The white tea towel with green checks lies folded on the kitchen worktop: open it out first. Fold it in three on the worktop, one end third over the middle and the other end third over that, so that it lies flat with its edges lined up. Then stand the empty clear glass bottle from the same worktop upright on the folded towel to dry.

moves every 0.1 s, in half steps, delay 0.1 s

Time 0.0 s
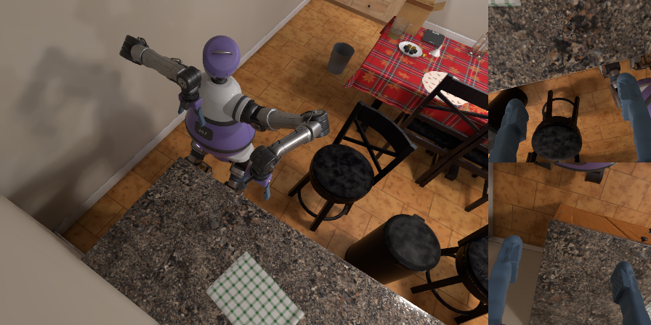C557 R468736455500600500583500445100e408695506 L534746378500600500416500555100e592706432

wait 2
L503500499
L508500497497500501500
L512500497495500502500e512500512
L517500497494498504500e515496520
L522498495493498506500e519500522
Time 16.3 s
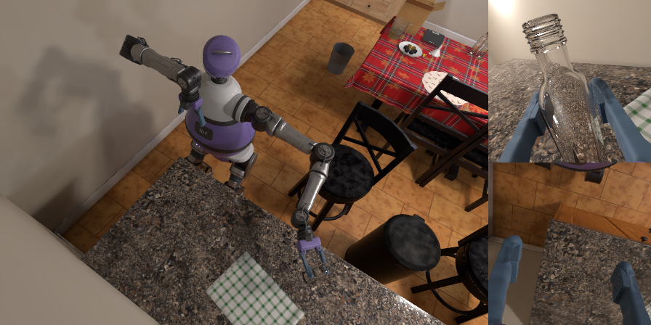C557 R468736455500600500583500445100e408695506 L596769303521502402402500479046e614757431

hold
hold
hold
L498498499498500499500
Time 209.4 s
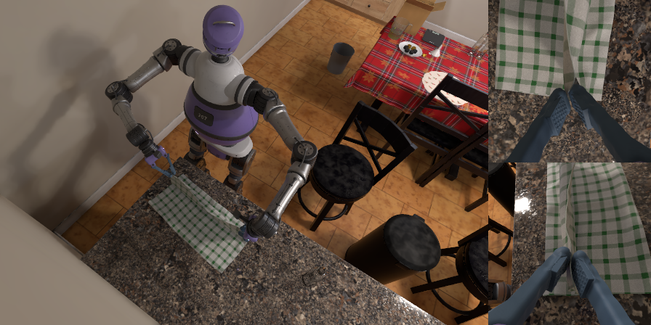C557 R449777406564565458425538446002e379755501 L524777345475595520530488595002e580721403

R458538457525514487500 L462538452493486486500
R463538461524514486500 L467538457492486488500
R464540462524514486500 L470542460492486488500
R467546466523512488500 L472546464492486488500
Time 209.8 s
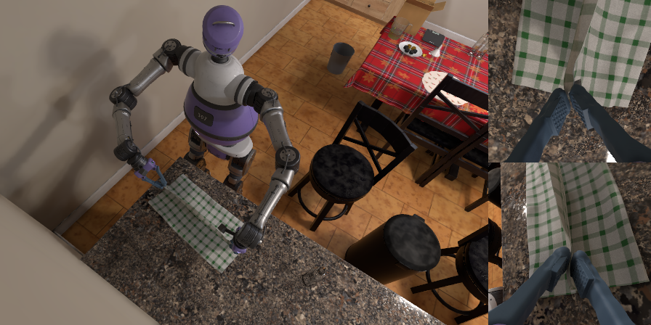C557 R439787396567565464426558465002e386757494 L515787333484598513517490598002e560725397

R470548469523512488500 L476548465492486488500
R473550472523512488500 L479550469492486488500
R477546474520512489500 L480546471492488488500
R485528485511508494500 L488528482
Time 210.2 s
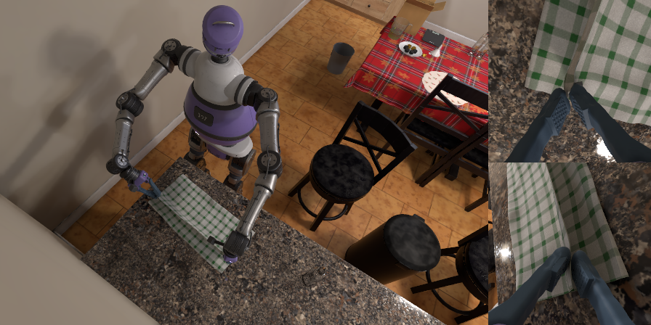C557 R434796390570564469430568480002e393757488 L511796327491599508508493599002e548730397

R494510495504504500500 L496510494
hold
hold
hold
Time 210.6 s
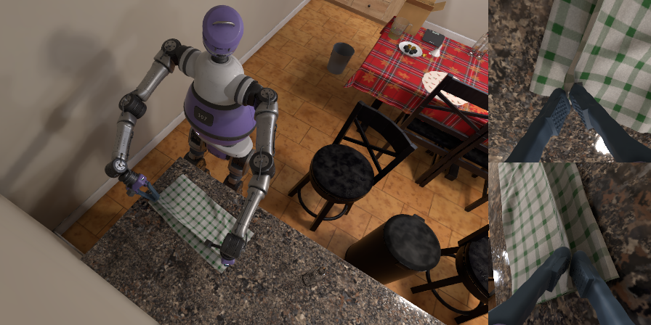C557 R433798389570564469430570484002e397757485 L510799326493600506506495600002e541733397

hold
hold
R494506495506506496500 L500506496496496500500
R488514488513512495500 L496514494491492500500
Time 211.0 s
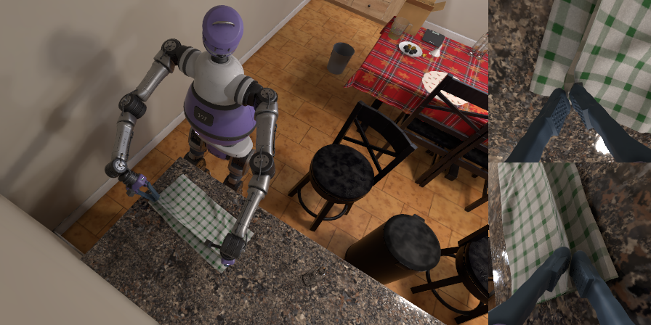C557 R432799388571564469430571487002e398756485 L509799325493600505505496600002e542733397

R489516486516514494500 L494520493490490502500e525494498
R489516484516514494500 L497518492490492502500
R488514484516514494500 L497516492490492502500
R489514486516514494500 L495516491492492503512
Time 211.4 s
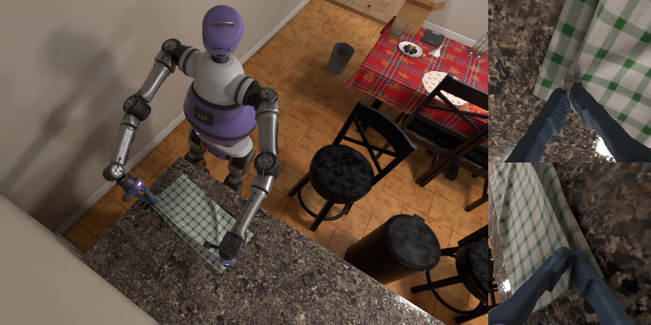C557 R430803385571564469434575503002e406753479 L508803324492600497499503600002e547732397

R493510492 L497510488495496502500
R496504498504504500500 L499502482497498501534
L497498477
R498500499500500500500 L499498478
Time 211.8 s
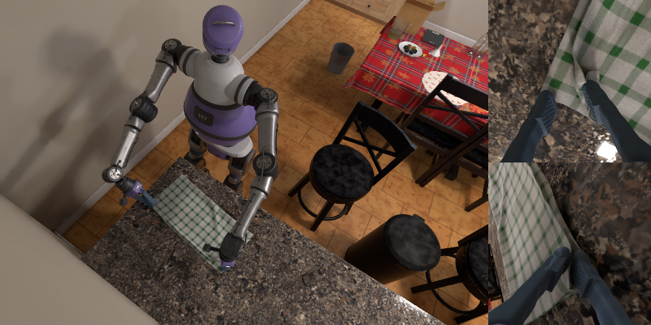C557 R429804384570564469435576510002e412749475 L508804320490599494496505600036e541735397

R500500500e495504502
L502500496
hold
hold
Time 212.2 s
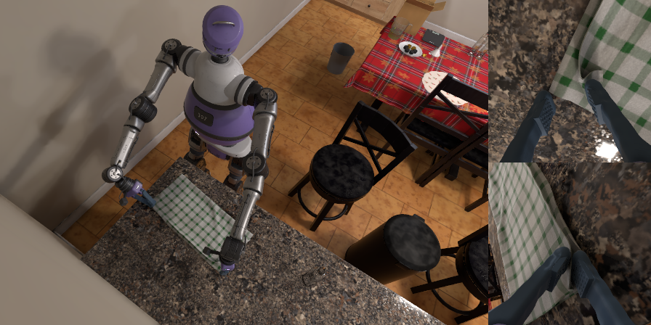C557 R429804384570564469435576509002e412750476 L508804319490599494497505600036e535737398

hold
hold
hold
L498502499
hold
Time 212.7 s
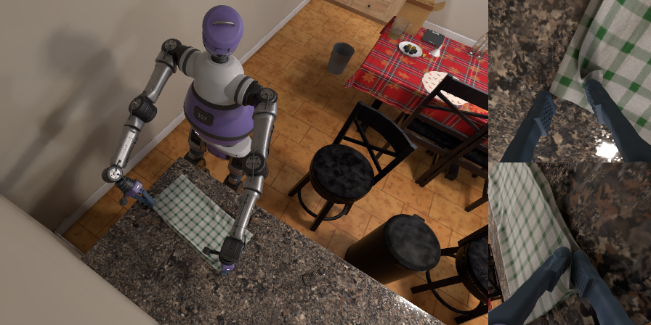C557 R429804384570564469435576509002e411750476 L508804318490599494497505600036e534737398

hold
L500500500
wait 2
L497494497494498495500
L495492502488494492500
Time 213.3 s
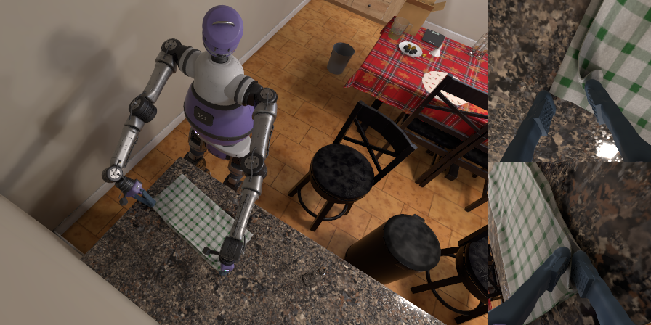C557 R429804384570564469435576509002e411750476 L508804318491599494496506600036e534737398

L495492511485492493500
R500500500 L494494513484492493500
L491494511480492491500e538462499
Re500500500 L488496512478490490500
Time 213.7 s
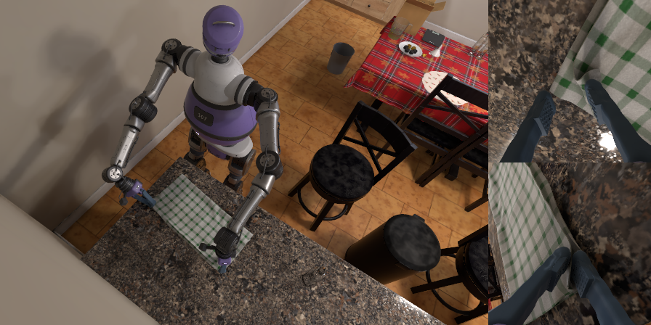C557 R429804384570564469435576509002e412749475 L506802320499598479491521597036e549728397

L491506509485494493500
L495516502
L499516487498498499500
L504506476496498498500
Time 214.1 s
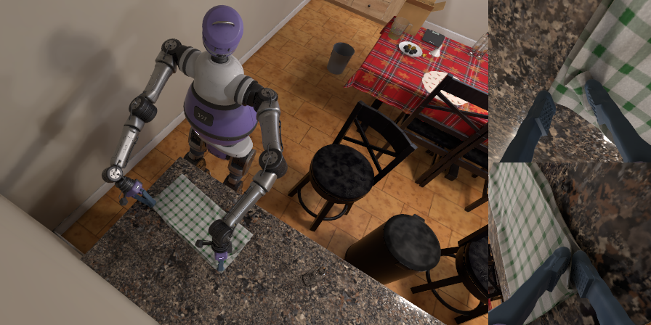C557 R429804384570564469435576509002e412750476 L505804321503596472489528595036e551726397

L507500470492498499500
L508500467487498499500
L508500462486498498500
L508498462486498498500
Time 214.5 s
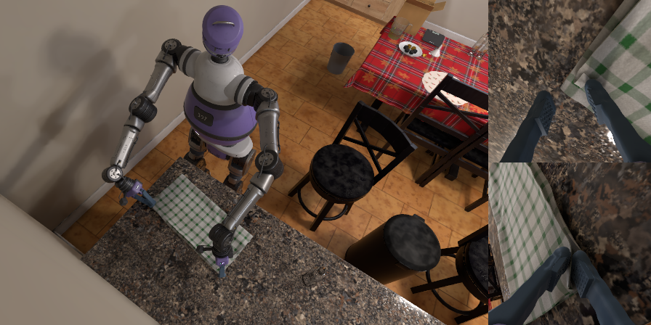C557 R429804384570564469435576509002e412750476 L507804313505593465487536593036e546729396

L507498464486498498500
L509496465487498499500
L508478473487498499500
L506456483489500500500
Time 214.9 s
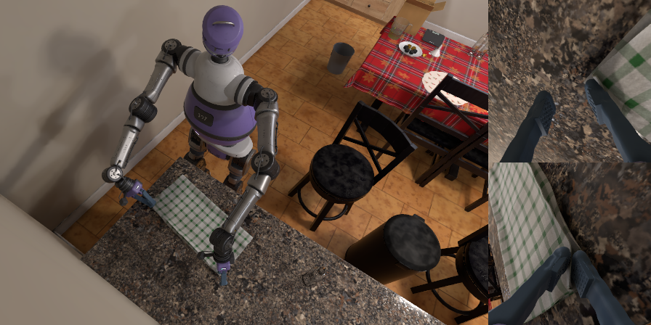C557 R429804384570564469435576509002e412750476 L509803306507590457487544589036e544731397

L503440488490500498500
L503440493492500499500e512460499
L502462496
hold
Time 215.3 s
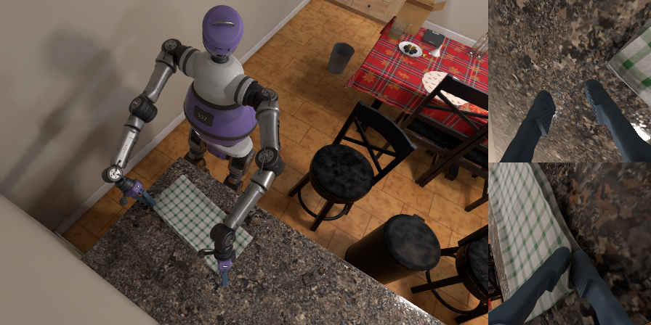C557 R429804384570564469435576509002e412750476 L509791304507587451487550586036e547724397

hold
L500502500
hold
hold
R503498499500500500510 L518490513501490512508
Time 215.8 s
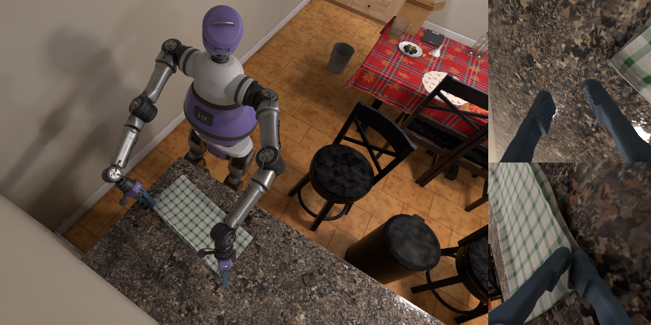C557 R429804384570564469435576509002e412750476 L509791304507587451487550586036e547723397

R504494500500500500522 L537478525502482525516
R505490502 L548472530501478531500
R499490506 L545474531501478531508
R482494516 L542474530502480529500
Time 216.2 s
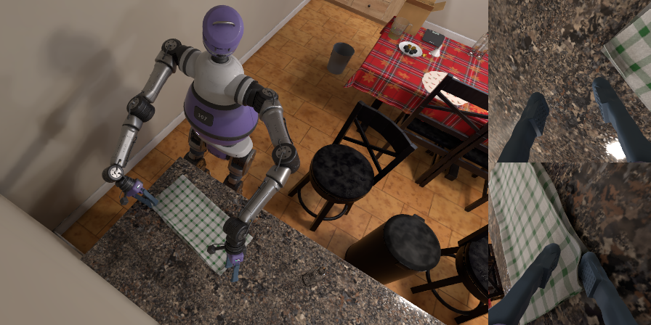C557 R430802384570564469435576509024e409751477 L517786310498588452467545583056e561719398

R465496528500500500504 L542474528502480529508
R459492537497498503500 L544474529502480529500
R460482541495496506515 L543474530504480530508
R460462550489492515500 L542476528504480530500e570502536
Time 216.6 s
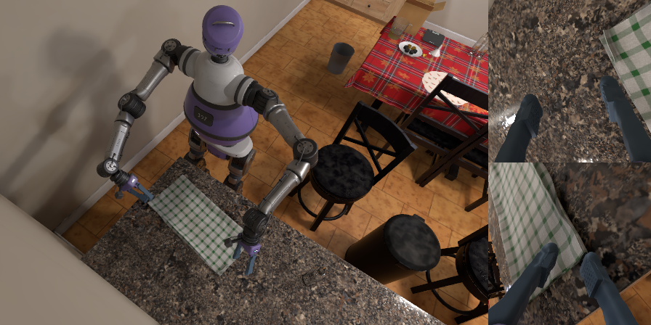C557 R421800392569566469433574507041e393756488 L528780317484586452443532576075e585718406

R460446559485488524509 L544478529503478528508e566504538
R465442568483486528500 L544476529503478528500e566512543
R474446572481484527500 L545478527502480529508e562516543
R481452577481484527500 L547482523502480529500
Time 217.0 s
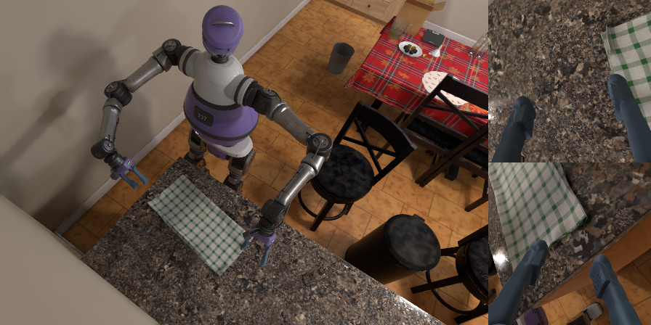C557 R414790404559573466421561494050e378754500 L536775322475583450428518566088e596719413

R485456583483484528500 L549484522502480529504
R488458586483484528500 L549484522497478525500
R488460586481486527500 L552490521494476519500
R488460585481484527500 L552490517489472510500
